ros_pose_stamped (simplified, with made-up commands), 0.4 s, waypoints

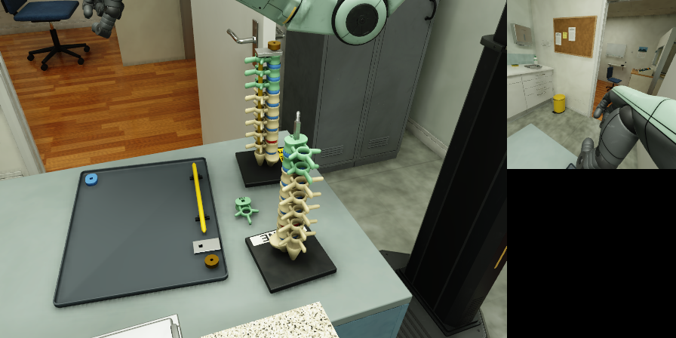R 806 -274 422, 53 -6 -85, 19 -96 19, 29, tips 22 23 128, 22 90 130, 8 52 90, -13 48 80. Base. Camera 766 610 686, -26 -75 -60, -95 32 0
pose: {position: {x: 0.8062, y: -0.2736, z: 0.4219}, orientation: {x: 0.953, y: 0.117, z: 0.270, w: 0.065}}
gripper: {position: 0.0288}
thumb: {thumb_x: 0.0222, thumb_y: 0.0230, thumb_z: 0.1285}
index: {index_x: 0.0218, index_y: 0.0896, index_z: 0.1302}
middle: {middle_x: 0.0078, middle_y: 0.0522, middle_z: 0.0899}
ring: {ring_x: -0.0135, ring_y: 0.0484, ring_z: 0.0798}
base: {forward: 0.0000, left: 0.0000, turn_left: 0.000}

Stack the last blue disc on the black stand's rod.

pose: {position: {x: 0.8716, y: -0.3330, z: 0.4395}, orientation: {x: 0.949, y: 0.058, z: 0.294, w: 0.101}}
gripper: {position: 0.0291}
thumb: {thumb_x: 0.0221, thumb_y: 0.0228, thumb_z: 0.1285}
index: {index_x: 0.0216, index_y: 0.0894, index_z: 0.1302}
middle: {middle_x: 0.0083, middle_y: 0.0524, middle_z: 0.0894}
ring: {ring_x: -0.0135, ring_y: 0.0484, ring_z: 0.0799}
